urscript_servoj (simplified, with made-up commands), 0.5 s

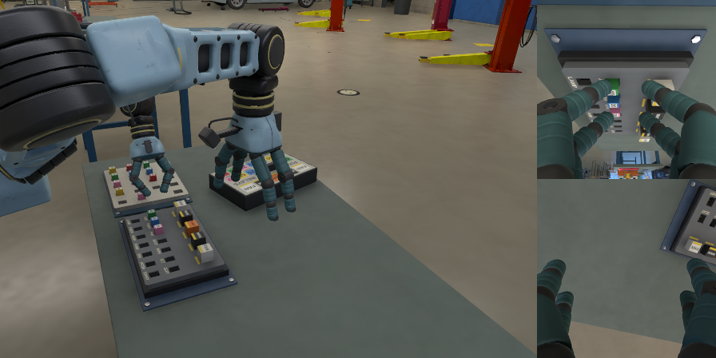R joints 26 121 -18 123 -61 84 110, 332 -397 274, 0 0 -100, 0 100 0, 112, tips 19 -66 131, 19 66 131, -19 66 131, -19 -66 131. L joints 94 42 -114 112 -75 48 42, 387 46 77, -13 -44 -89, 95 -30 1, 27, tips 19 22 131, 19 -22 131, -19 -21 131, -19 21 131. Torso joints 709. Base. Camera -56 -840 599, 61 64 -46, 73 -68 2
right: servoj([0.4551, 2.1099, -0.3142, 2.1495, -1.0601, 1.4684, 1.9153])
right: rq_move(0)
right: set_thumb([0.019, -0.066, 0.131])
right: set_index([0.019, 0.066, 0.131])
right: set_middle([-0.019, 0.066, 0.131])
right: set_ring([-0.019, -0.066, 0.131])
left: servoj([1.6335, 0.7386, -1.9822, 1.9592, -1.3104, 0.8462, 0.7294])
left: rq_move(192)
left: set_thumb([0.019, 0.022, 0.131])
left: set_index([0.019, -0.022, 0.131])
left: set_middle([-0.019, -0.021, 0.131])
left: set_ring([-0.019, 0.021, 0.131])
set_torso([0.709])
set_base([0.000, 0.000, 0.0000])

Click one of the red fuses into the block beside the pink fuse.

right: servoj([0.4538, 2.1100, -0.3131, 2.1499, -1.0610, 1.4684, 1.9164])
left: servoj([1.5759, 0.9372, -1.9302, 1.7294, -1.1475, 1.0300, 0.2780])
left: rq_move(193)
left: set_middle([-0.019, -0.022, 0.131])
left: set_ring([-0.019, 0.022, 0.131])
